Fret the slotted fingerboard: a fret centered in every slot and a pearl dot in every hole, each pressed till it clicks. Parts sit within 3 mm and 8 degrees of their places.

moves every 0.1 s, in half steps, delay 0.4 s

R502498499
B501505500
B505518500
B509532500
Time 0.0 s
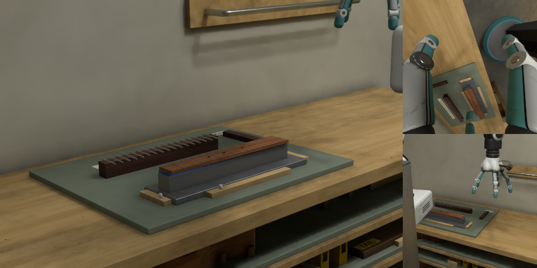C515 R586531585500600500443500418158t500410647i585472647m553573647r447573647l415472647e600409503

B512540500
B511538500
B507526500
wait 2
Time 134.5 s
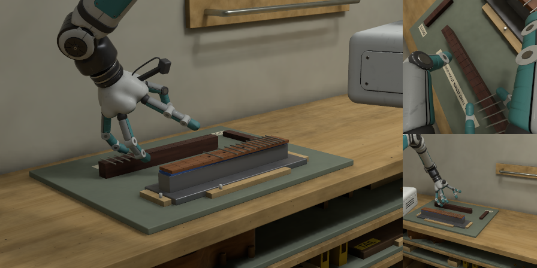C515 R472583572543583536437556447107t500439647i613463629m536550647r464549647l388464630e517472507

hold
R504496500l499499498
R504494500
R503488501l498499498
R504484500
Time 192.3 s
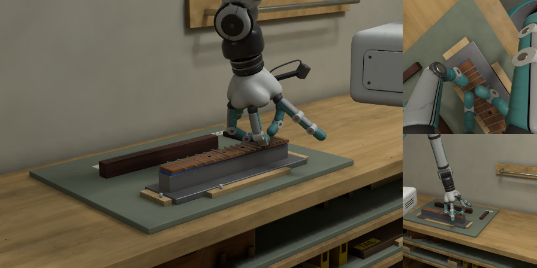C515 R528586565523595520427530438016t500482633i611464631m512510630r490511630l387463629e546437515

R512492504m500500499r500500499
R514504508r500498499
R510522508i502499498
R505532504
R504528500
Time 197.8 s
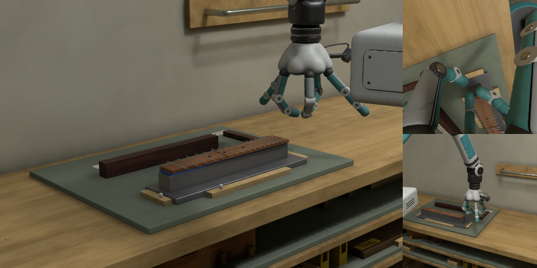C515 R549578580499600498443498418020t500482633i613463629m510515632r489515633l387463629e569433524

R501498497
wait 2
R499490494502502499500t500498500m501501500r499501500
R494482490503502498500t500495500m503504500r497504500
R485478483506504494500t500491500m505507500r495507500
R477478479509506492500t500489500m507509500r494509500
R469480472513508487500t500489502m507509502r493510502
R463482466514510484500t500489506m507510506r493510506
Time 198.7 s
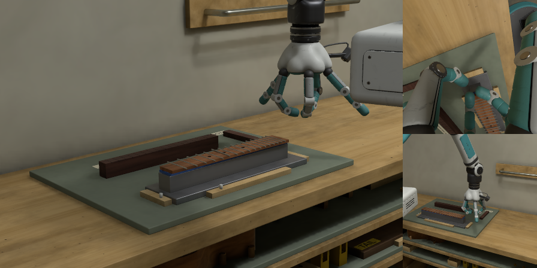C515 R548577580499600499443498418020t500482633i613463629m510515632r489515633l387463629e569432523

R458484462514512484500t500491508m507510510r494509509
R456486463517512485500t500490511m507509512r495507510
R458488462517510485500t500490508m507509509r494508508
R458490462517510485500t500490505m507509505r493510505
R458492462517512485500t500489502m507509502r492511503
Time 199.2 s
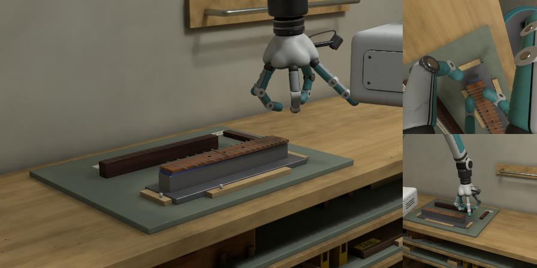C515 R543572575507600507439510421045t500469634i613463629m518524633r482524634l387463629e563427515

R455492462517512485500t500489500m507510500r492511501
R455492462517512485500t500487500m507510500r493510500
R455492462516512483500t500489500m506508500r494508500
R456496463515512486500
R459498464515510486500
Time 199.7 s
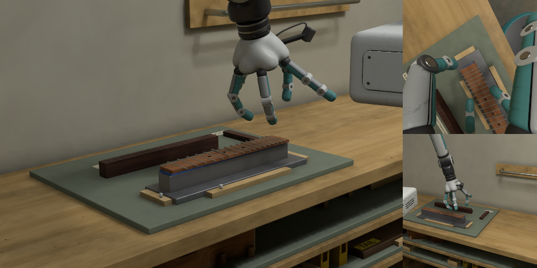C515 R530569564524595521434532432082t500452646i613463629m529540647r471540646l387463629e553426507

R465504470513508487500
R473508475510508489500t500499500
R483512484506506494500
R492514491503502498500
R498508497502500499500
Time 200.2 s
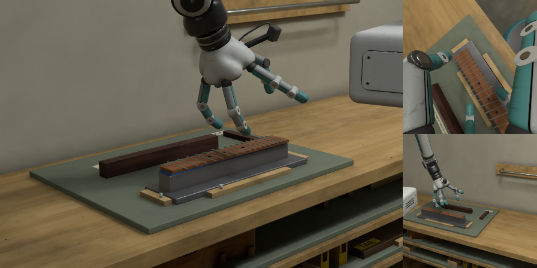C515 R518568555540586532434551445108t500438647i613463629m537550647r463550647l387463629e540430500

R502504499
R503508501
R503518501
R503522501
R503520501
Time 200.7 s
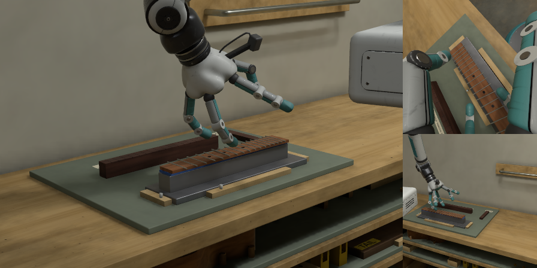C515 R513570551547581535435558451109t500437647i613463629m537550647r463551647l387463629e533435498

R503510501
R503502501
hold
hold
hold
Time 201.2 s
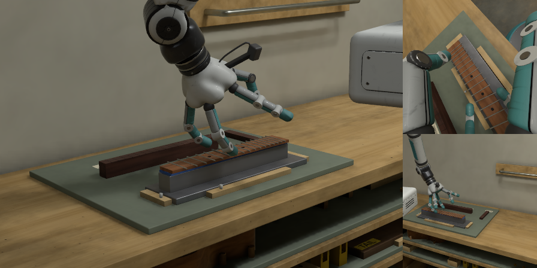C515 R513575551547581535435558451109t500437647i613463629m537550647r463551647l387463629e531438499

hold
R504498502
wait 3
R503502501502502499500
R503506501502502496500
R502508499
R502506499t500502500m499499500r501499500
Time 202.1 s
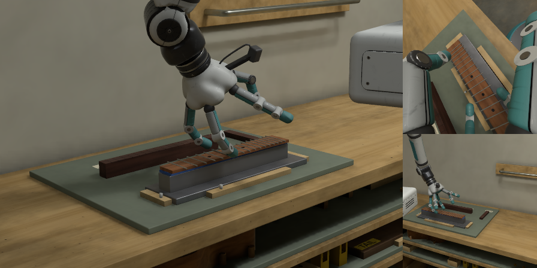C515 R513575551546581535435558451109t500437647i613463629m537550647r463551647l387463629e531439500

R503504501498500504500t500503500i499500501m499498500r502498500
R504504502495500508500t500510500i497501502m495494500r505493500l502501502
R504504502493500511500t500502500i500501500m499498500r501498500l500500499
R503504501493500511500t500503500i501500499m498498500r502497500l500500499
R503502501495500508500t500498500m499500500r500501500l499499499
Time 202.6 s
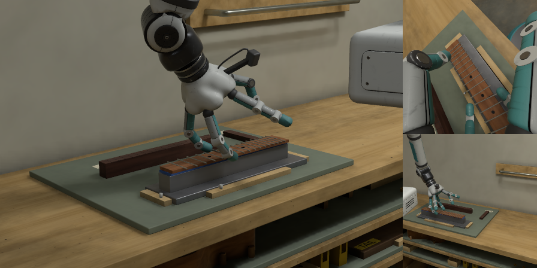C515 R513577551548580535435560452109t500438647i613463629m537550647r463550647l387463629e530440500

hold
Rm499500499
hold
hold
R503496501m498500500
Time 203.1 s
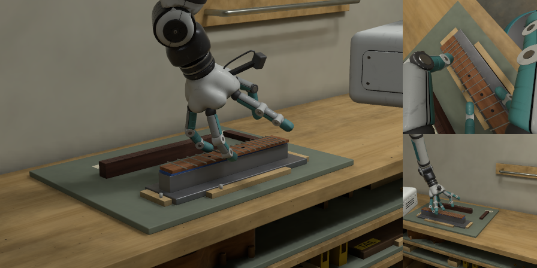C515 R513579551542585531431552450100t500442647i613463629m535547647r466547647l387463629e532439501

R503492501
R503490501
R503490501
hold
hold
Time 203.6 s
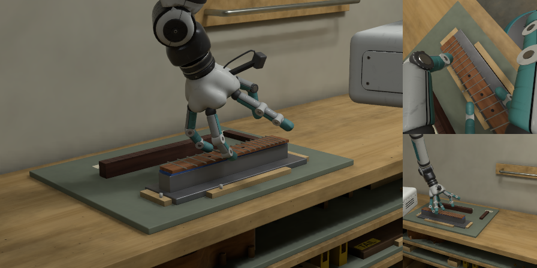C515 R513578551542585531431552450101t500442647i613463629m535547646r466547647l387463629e532438501

Rr500499500
hold
hold
R503500501498496501500
R506500501498492501500
R508500505498492501500
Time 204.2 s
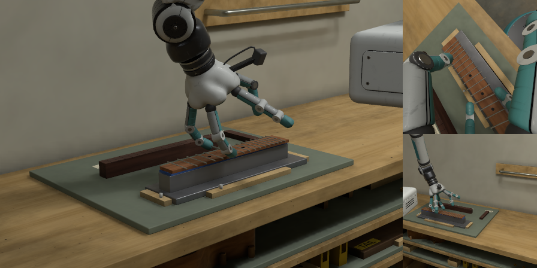C515 R513577551542585531431552450101t500442647i613463629m534547646r466547647l387463629e533437501

R506500506498492504500m499500501r501500500
hold
Rr502500500
hold
hold
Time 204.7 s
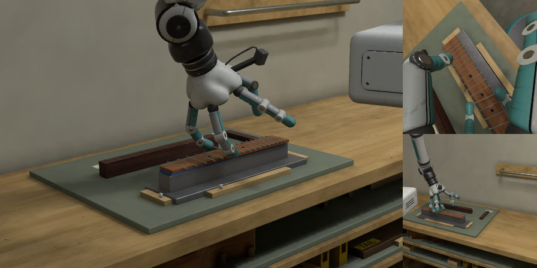C515 R514577552540586532433551446101t500442647i613463629m534547646r465547647l387463629e534437501

R501502497500498500500
R499506494m500499499
R500508496
R502506499t500498500m501501499r500501499
Rt500495500m503504500r498504500
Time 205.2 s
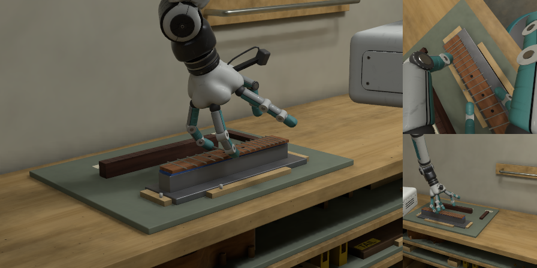C515 R514577552538587532433550444101t500442647i613463629m534548647r466547647l387463629e534436501

Rm503505500r498505499
Rm502503500r498504500
Rr498501500
hold
hold
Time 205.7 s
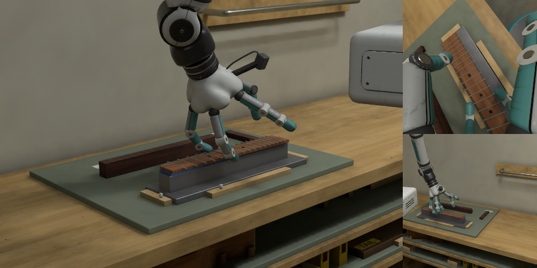C515 R513579551538587532434550444103t500440647i613463629m535548646r465548646l387463629e533437501

R503496501
R503492501
R503486501
R503484501
R502488499
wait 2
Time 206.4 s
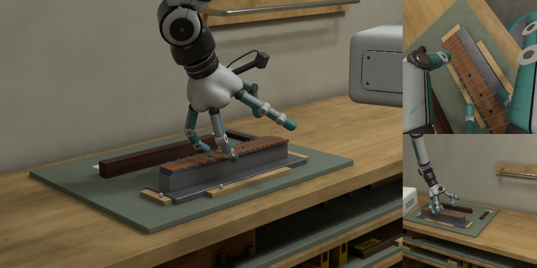C515 R513578551538587532434550444110t500437647i613463629m537551646r462551646l387463629e534437501

hold
Rt500504500m498497500r503497500
R503498501498500501500t500507500m496494500r505494500
R502496499498500504500t500510500m494492500r506492500
R501496497498500504500t500511500m493491500r507491500
R501496497496500505500t500511500m493490500r507490500
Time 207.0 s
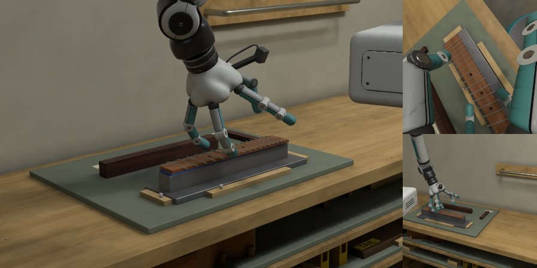C515 R513576551538587532434550444110t500437647i613463629m537551646r463551646l387463629e534436500

R499496498494500506500t500512498m493490498r507490499
R498494497494500506500t500512494m493490494r507490495
R498494497495500508500t500512490m493491491r507491491
R498494497495500508500t500510488m494491488r506491488
R498494497494500506500t500510491m494492491r506492490
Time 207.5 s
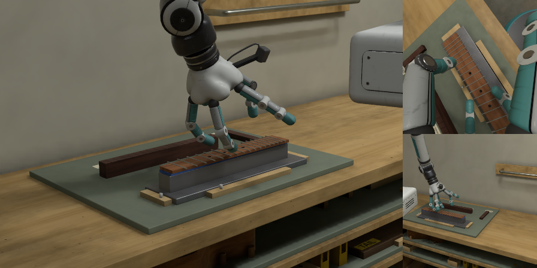C515 R512576551535589530432546442081t500452647i613463629m529539647r471540646l387463629e536435500

R496494498494500506500t500509495m494492494r506492494
R496494498494500509500m493491498r506491498
R498494497495500508500m497496500r505494500
R501494497494500506500t500502500m497496500r503496500
R501496497t500504500m497497500r503496500
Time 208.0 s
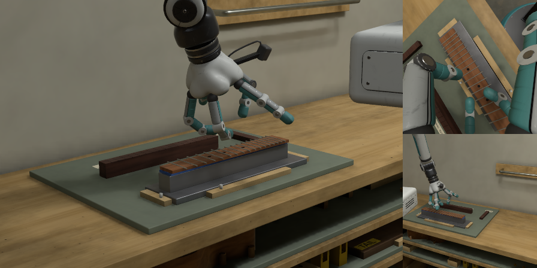C515 R511575550530592526430540441049t500468634i613463629m519526634r481527635l387463629e538432500

R501496497496500505500t500506500
Rt500505498i498501502m498497498r502496498l501501501
R502498499t500501500i499500500m500499500r501499500l500501500
R500504500t500500499m500499500r501499500
R500508500t500505497i497501502m497495497r503496497l502501502
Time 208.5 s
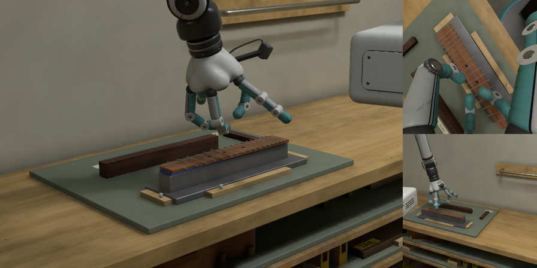C515 R510574549525594521428533439029t500476633i613463629m513518633r487518633l387463629e540431500

R503510501t500500501i501500499m500500501r500501500l499499499
R504512500t500501500i501500500m499499499r501499499l500499500
R503512501t500498503i501500500m501502502r498502502l499499499
R503510501t500499501i501499499
R503508501
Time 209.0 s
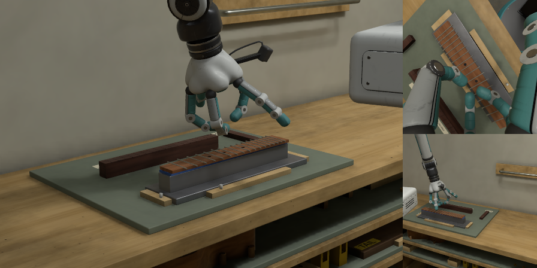C515 R509575549524595520428531438020t500481630i611464630m511514631r490514631l388464630e540431501

R502508499t500502500m500499500r501499500
R502506499t500502499i500500501m499499499r501499499
Rt500504498i497501503m498497498r503497498l502501502
R503500501t500501500i500501500m500499500r501500500l500500499
Ri501500499m500500501r500500501l500500499
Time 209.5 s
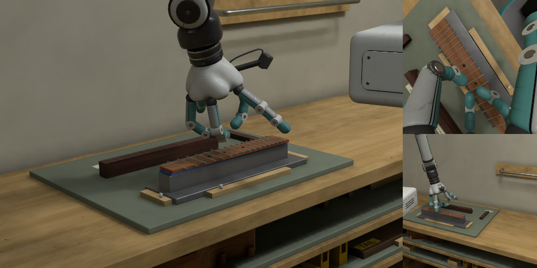C515 R509578549524595520428531438023t500480633i612463629m511516633r488515633l387463629e539433502

hold
hold
R503508501l499500500
R503516501l500500501
R502520499l500500501
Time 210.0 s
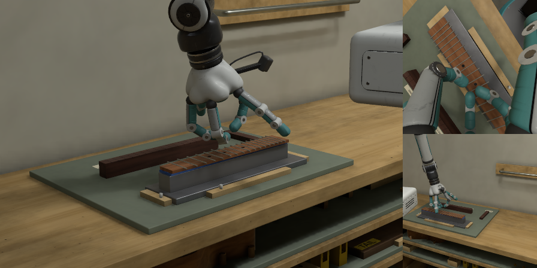C515 R509579549524595520428531438019t500482632i612464630m511514632r490514632l389464630e538434502

R502520499
R503528501
R506534501
R506530501498500501500l499500499
R508526502m500504502r499503502
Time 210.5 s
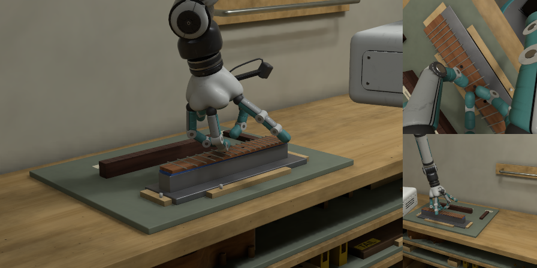C515 R509583548524595520428531438019t500482632i613463629m511514633r490514633l387463629e537436503

R508506502m500506504r499506504
R507484500m500507505r498507505
R504474500m501506505r499507504
R502472496m501503502r499503502l498499498
R502474496m500499499r500500499
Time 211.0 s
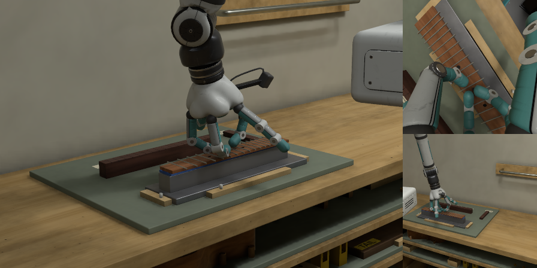C515 R509586548522596519427529438015t500482632i613463629m510510629r490510630l389464631e535438505

R503474501r500498498
R503484501l499500499
R503494501
Rr500499500
hold
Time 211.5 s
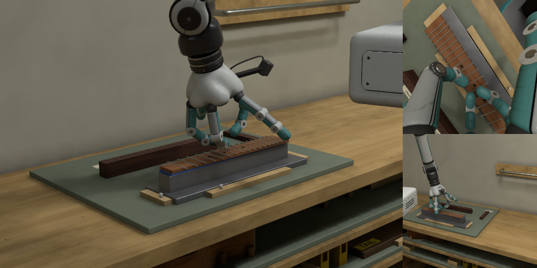C515 R509580548523595520428531438022t500482632i613463629m511516634r489516634l388463630e538435503

R503498501500502500500
R500498507498508501500l498499498
R497498514496514500500
R494500520492520502500
R491500527489526502500l499500499
R490498530488530503500
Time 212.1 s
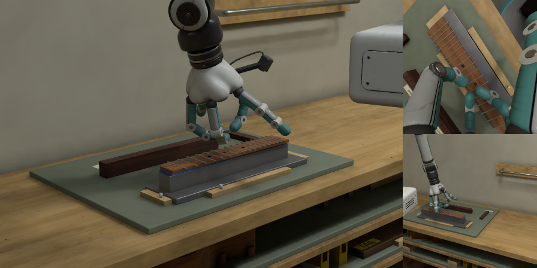C515 R509579548524595520427531439020t500482632i613463629m510515633r489515632l389464631e538433502

R490498530488532503500
R490498530488530503500
R492500529488528503500
R493500523492524502500l498499498
R496506517495518503500
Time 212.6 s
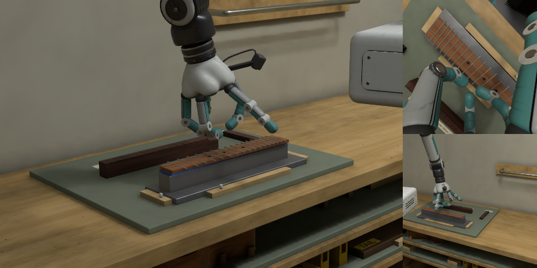C515 R507579554525597507416526453020t500482632i613463629m510515633r489514632l388464630e538438508

R498524508
R501542502498502501500l499500499
R502546499
R503534501
R503518501
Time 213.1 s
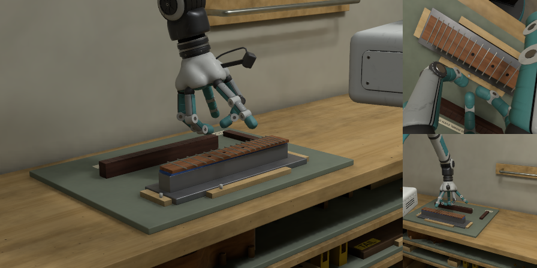C515 R504580560523597493406520472020t500482632i613463629m510515633r489514632l388464630e539444515

hold
R502498499
hold
hold
hold
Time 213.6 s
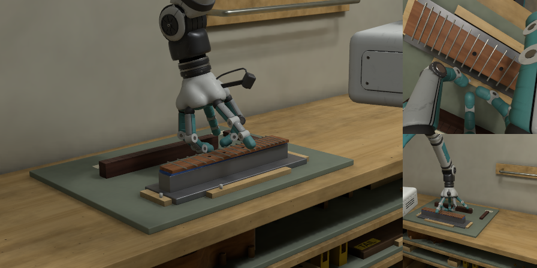C515 R504589561523597491406520473020t500482632i613463629m510515633r489514632l387464629e536451518

R503510501
R503520501t500502499i498500502m499498499r501499499l502500502
R501524502t500501500i500500501m499498500r501499500l501500500
R501524502m500499500
R502518499t500502499i497501502m499498499r502498499l502501501
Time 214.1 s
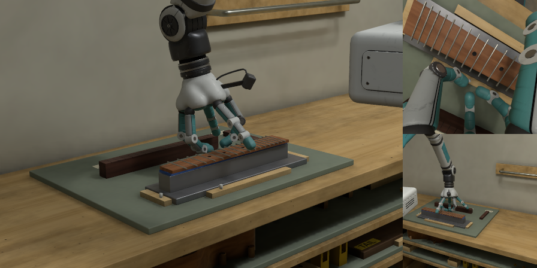C515 R504589561522597492406519473020t500482632i613463629m510515633r489514632l387464629e536451518

R502508499t500499500i500500499m500499500r500501500l498499498
R503502498t500501499i501500499m499498499r501499499l497499497
Rt500500501i504499496m500500501r500500501l495498496
Rt500501500m499499500r500499500l497499497
Rt500502499i501500499m499498499r501498499l500500499
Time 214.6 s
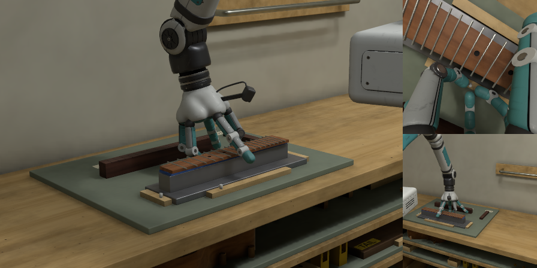C515 R504596561523597492406520473016t500484632i610464632m509513632r490513632l392465633e535455520

Rt500502500i504499496m498498500r501498500l498500498
Rt500504501m497496500r503497500
Rr502497501
Rt500504500m497496500r503497500
Rt500505500m497496500r503496500
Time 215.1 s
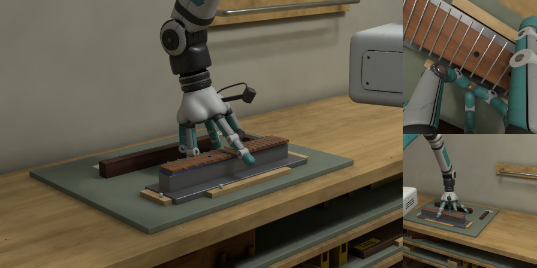C515 R504596561522597492406519473014t500485631i608465634m509511632r491512632l390464631e535455520

Rt500505500m496496500r503496500
Rt500505501m495495502r504496500
Rt500501500m497497500r505495501
R502496499t500502498m497498497r503499498l501500501
R502494499t500504495i501499499m496497494r504498495l504501504
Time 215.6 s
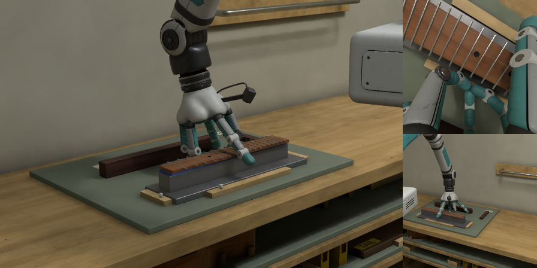C515 R504596561522597492406519473004t500491632i609465633m506507633r493508633l387464629e535455520

R502484499i499500501r501499496l506502505
R502472499t500505497i497501502m496496497r503498497l506502505
R503460501t500504498i497501502l506502505
R504452500i497501502l506502505
R508448498501496502500i495502504l506502505
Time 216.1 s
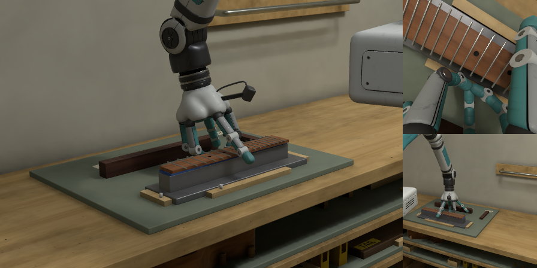C515 R504595561522597492406519473000t500492633i608465633m505506634r494506633l389464631e535455520

R512450493500490504500i494502504
R518464491501484509500l502500501
R521480489502480511500l499500499
R525490487500478512500i497501502l499499499
R527496486501476513500l501500501
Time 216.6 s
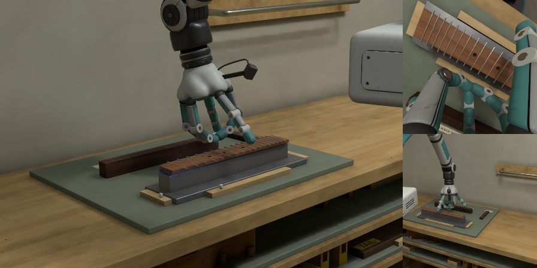C515 R504585561522597492406519472000t500493633i604466636m506506635r493506634l397467638e538447517

R529498487502476515500
R529498487501476513500l501500501
R528500488501476513500i499500500l498499498
R523502488503478512500
R520504490501484509500
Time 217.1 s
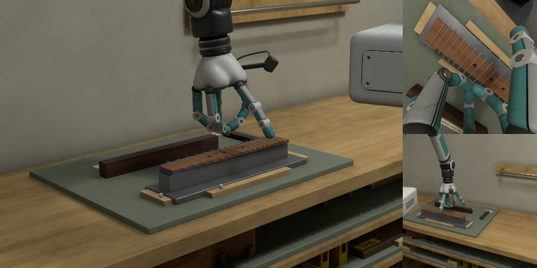C515 R510580558512599497412509453000t500493633i597469641m506506635r493506634l398467639e544437513

R516506492501488506500
R509512495
R503516498501498502500
hold
R502502499
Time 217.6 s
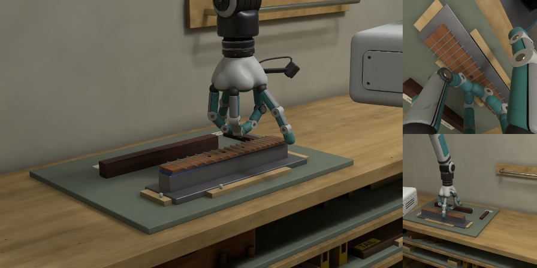C515 R516580555501600500422501437000t500493633i596469641m506506635r493506634l401467640e550432512

hold
hold
hold
R502500499499500491500
R502504499500500481500
R499504498503500477500
